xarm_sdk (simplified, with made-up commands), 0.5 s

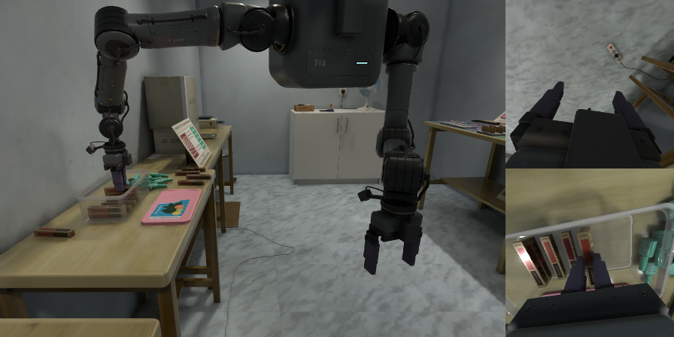R -196 -668 64, 0 0 -100, -97 24 0, 18. L 390 -38 14, 0 0 -100, 0 -100 0, 94. Base. Camera 836 -485 408, -92 27 -29, 28 96 -1
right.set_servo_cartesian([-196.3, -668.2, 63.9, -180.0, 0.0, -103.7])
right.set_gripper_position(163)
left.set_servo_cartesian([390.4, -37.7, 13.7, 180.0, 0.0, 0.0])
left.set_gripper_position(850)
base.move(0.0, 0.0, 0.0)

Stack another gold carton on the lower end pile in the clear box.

right.set_servo_cartesian([-196.3, -667.2, 79.9, -180.0, 0.0, -103.7])
right.set_gripper_position(299)
base.move(-0.1, 0.0, 0.0)
